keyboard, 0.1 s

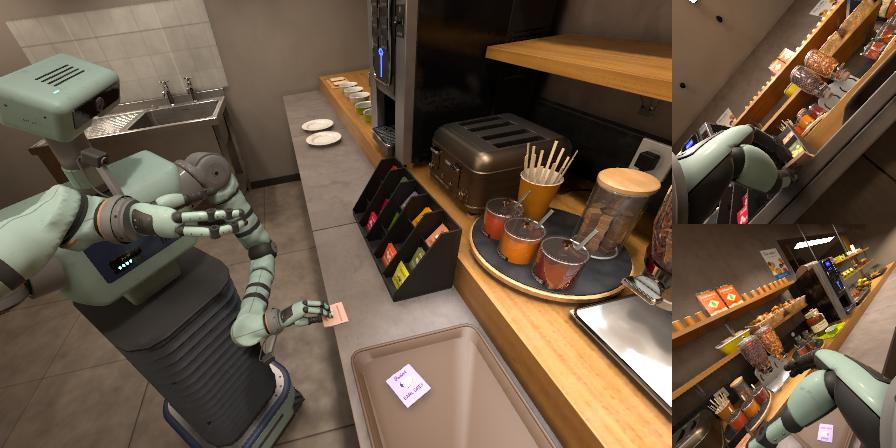R -185 221 367, 77 18 62, 63 0 -78, 81, tips 13 -10 103, 18 89 104, 3 90 105. L -94 647 483, 87 47 17, -46 88 -9, 0, tips 13 -34 104, 20 -47 105, 5 -47 105. Camera 1478, -6 60 80, 99 11 0

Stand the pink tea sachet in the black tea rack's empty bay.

-
